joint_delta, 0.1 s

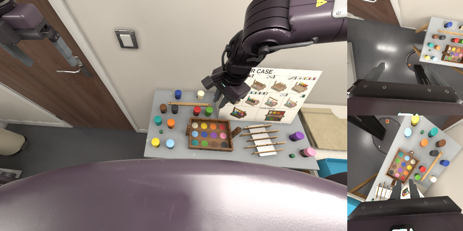R joints 133 40 -126 125 -66 23 -132, 392 -164 316, -1 0 -100, 85 52 -1, 20. L joints -10 139 22 109 -77 47 129, 421 333 472, 0 0 -100, 0 -100 0, 110. Torso joints 887. Base. Head 0 62. Camera 120 1 728, 47 0 -88, 0 -100 0

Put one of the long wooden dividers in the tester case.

R488526493500490477564500 B500500500 E500500
